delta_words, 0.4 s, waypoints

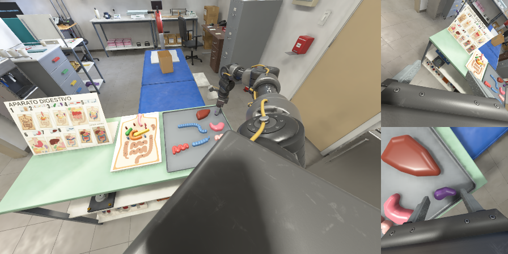R 197 609 707, -10 99 3, 30 0 95, 75. L -527 275 -201, -36 63 69, 71 -29 64, 110. Base. Head -50 49. Camera 1489, 0 75 66, 100 0 0

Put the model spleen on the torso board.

R down 19 away 1 L right 0 B500500500
